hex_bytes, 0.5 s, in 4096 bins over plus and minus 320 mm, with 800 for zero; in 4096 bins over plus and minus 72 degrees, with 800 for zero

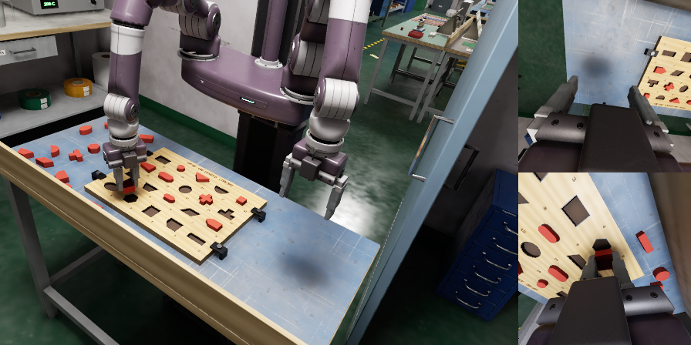R -266 616 793, 0 100 1, -82 0 -57, 29. L 166 447 586, 0 100 -1, -84 0 55, 94. Base. Camera 682, 8 55 83, 99 -15 0

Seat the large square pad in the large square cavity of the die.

9D075383882177A5D7FFF8007FE801800800800000800800800
